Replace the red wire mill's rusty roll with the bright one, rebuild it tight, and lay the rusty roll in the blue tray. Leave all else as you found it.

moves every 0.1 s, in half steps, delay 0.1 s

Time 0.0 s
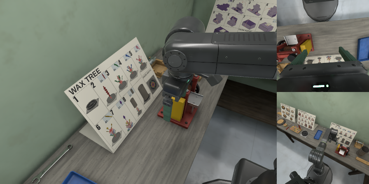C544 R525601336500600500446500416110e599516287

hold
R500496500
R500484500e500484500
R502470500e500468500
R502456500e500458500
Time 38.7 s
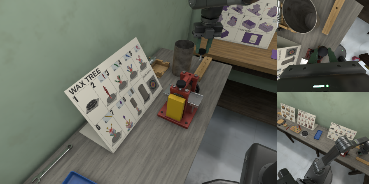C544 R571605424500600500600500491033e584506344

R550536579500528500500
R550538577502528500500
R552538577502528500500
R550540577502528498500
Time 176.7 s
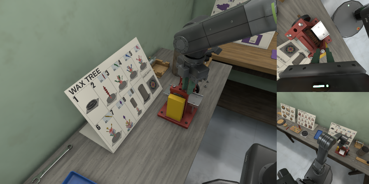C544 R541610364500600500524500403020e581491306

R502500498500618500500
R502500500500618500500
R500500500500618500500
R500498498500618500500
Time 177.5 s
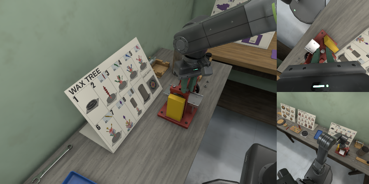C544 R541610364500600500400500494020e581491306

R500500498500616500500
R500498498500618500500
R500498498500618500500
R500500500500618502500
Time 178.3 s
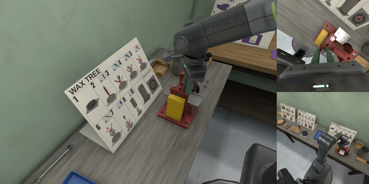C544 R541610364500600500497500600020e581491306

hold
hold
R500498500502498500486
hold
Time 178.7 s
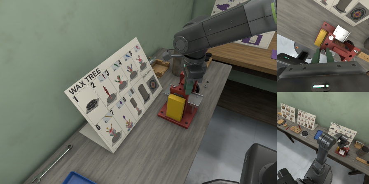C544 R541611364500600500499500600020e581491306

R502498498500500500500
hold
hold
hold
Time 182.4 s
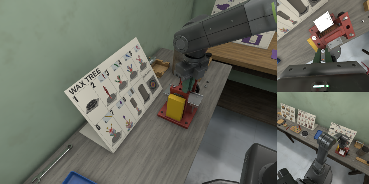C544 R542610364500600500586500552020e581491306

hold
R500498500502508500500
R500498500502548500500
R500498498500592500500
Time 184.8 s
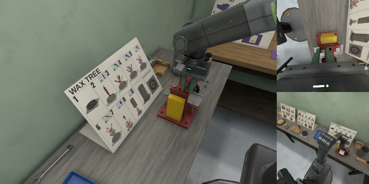C544 R541610364500600499431501572020e581491306

R502498498502618500500
R500498498500610500500
R500498498500568500500
R500500500500524500500
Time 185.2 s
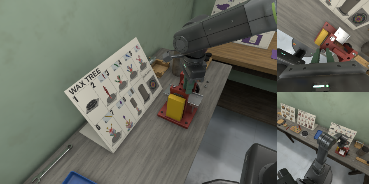C544 R541610364500600500497500600020e581491306

hold
hold
R502498498500500500486
hold
hold
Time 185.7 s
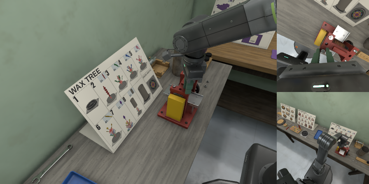C544 R541610364500600500498500600012e581491306

hold
R500500498500492500500
R500500498500452500500
R500500498500408500500
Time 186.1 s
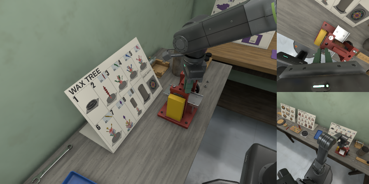C544 R541610364500600500484500599012e581491306

R500500498500386502500
R500500498500382500500
R500500498500382500500
R502500496500384500500
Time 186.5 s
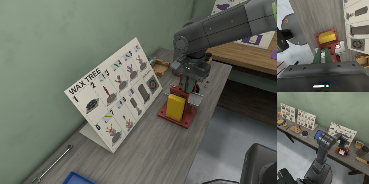C544 R541610364500600500415500552012e581491306

R502500496500384500500
R502500496498382500500
R502500496498382500500
R502500496500382500500
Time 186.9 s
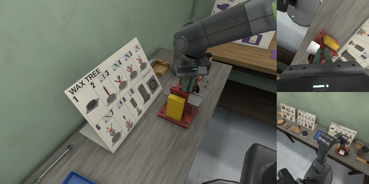C544 R541610364500600500405500469012e581491306

R502500496500382500500
R502500496500382500500
R502500498500384500500
R502500498500384498500
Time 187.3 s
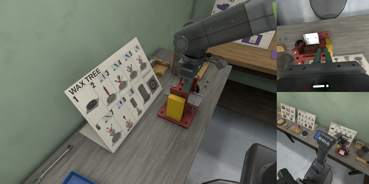C544 R541610364500600500453500412012e581491306

R502500498500382498500
R502500498500382500500
R502500498500382500500
R502500498500382500500
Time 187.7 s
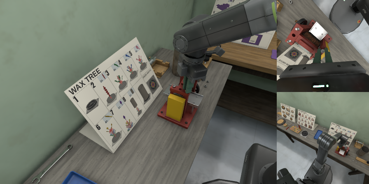C544 R541610364500600500547500412012e581491306

R502500498500382500500
R502500498500382500500
R502500498500382500500
R502500498500384500500
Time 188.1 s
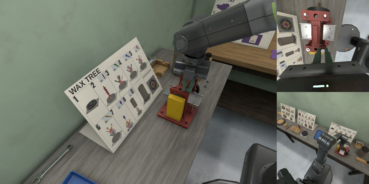C544 R541610364500600500598500480012e581491306

R502500498500384500500
R502500498500390500500
R502500498500430500500
R502500498500474500500
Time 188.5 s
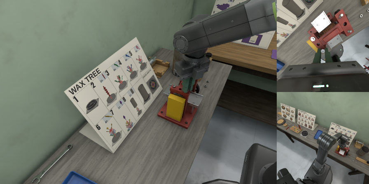C544 R541610364500600500587500550012e581491306

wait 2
R502500498500500500510
R502500498500500500508
hold
R502500498500502500500
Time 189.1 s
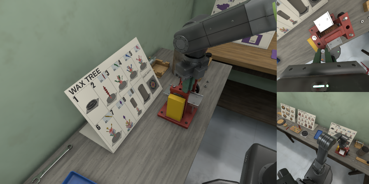C544 R541610364500600500585500552012e581491306

hold
hold
R500498500500508500500
R500498500500548500500
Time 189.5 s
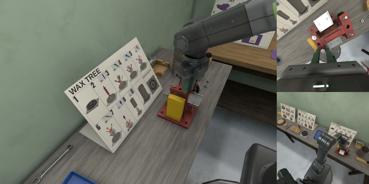C544 R542610364500600500587500550020e581491306

R500500498500592500500
R500500498500614500500
R500500498500618500500
R500498500500618500500
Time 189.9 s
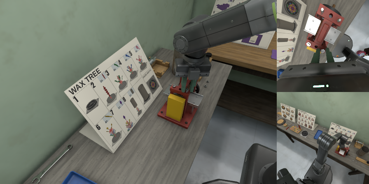C544 R541610364500600500597500476020e581491306

R502498500500618500500
R502498498500618500500
R502500498500618500500
R500500498500618500500
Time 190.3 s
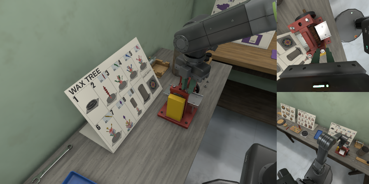C544 R542610364500600500544500410020e581491306

R500500500500618500500
R500498500500616500500
R500498498500616500500
R502498498500618500500
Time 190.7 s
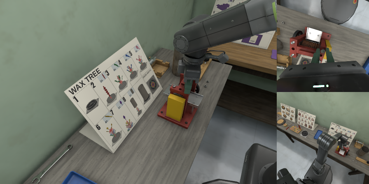C544 R541610364500600500460500408020e581491306

R502500498500618500500
R500500500500618500500
R500500498500618500500
R500498498500618500500
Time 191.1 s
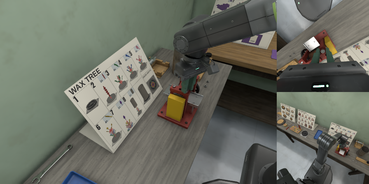C544 R541610364500600500404500472020e581491306

R502498498500618500500
R502500500500616500500
R502500500500616500500
R500498500500618502500
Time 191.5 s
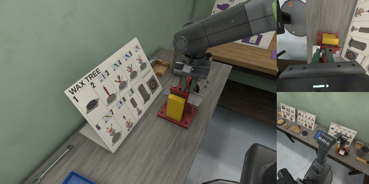C544 R542610364500600500417500555020e581491306

R500498498500618502500
R500500498500618500500
R500500498500610500500
R500500500500570500500
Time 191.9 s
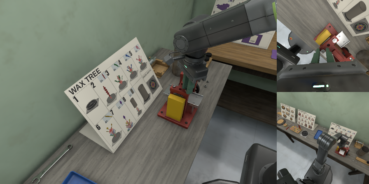C544 R541610364500600500487500599020e581491306

R502498498
hold
hold
R500500500500500500487
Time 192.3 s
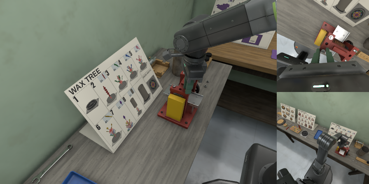C544 R541610364500600500498500600020e581491306

hold
hold
hold
hold
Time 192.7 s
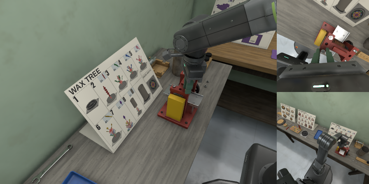C544 R541610364500600500498500600013e581491306

hold
R502498498500492500500
R502498498500452500500
R502498498500408500500
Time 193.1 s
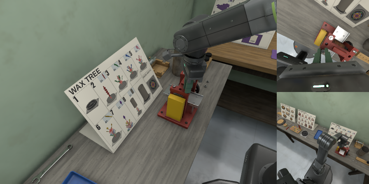C544 R541610364500600500484500599012e581491306

R502498498500386500500
R502498498500382500500
R502498498500382500500
R502498498500384500500
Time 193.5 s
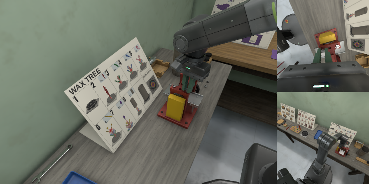C544 R541610364500600500415500552012e581491306

R502498498500384500500
R502498498500382500500
R502498498500382500500
R502498498500382500500
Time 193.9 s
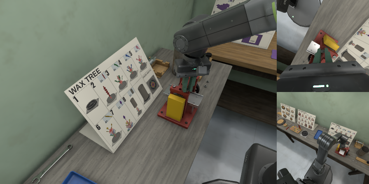C544 R541610364500600500402500479012e581491306

R502498498500382500500
R502498498500382500500
R500498498500382500500
R500498498500382500500
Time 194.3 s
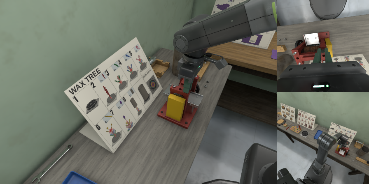C544 R541610364500600500463500407012e581491306

R500498498500384500500
R500498498500384500500
R502498498500382500500
R502498498500382500500
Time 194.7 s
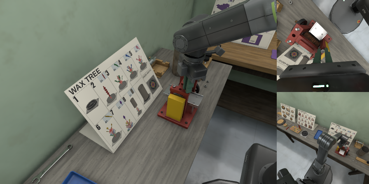C544 R541610364500600500547499412012e581491306

R502498498500382502500
R502498498500382502500
R502498496500382500500
R502496496500382500500
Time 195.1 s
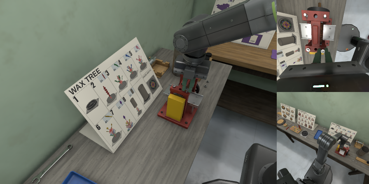C544 R541610364500600500595500469012e581491306

R502494496500382500500
R502492496500390500500
R502494498500432500500
R500498498500476500500
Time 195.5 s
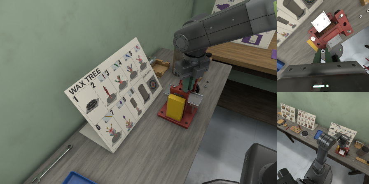C544 R541609364500600500588500548012e582491306

R500500498500496500500
hold
R502498498
R502490498
R502480496500504500500
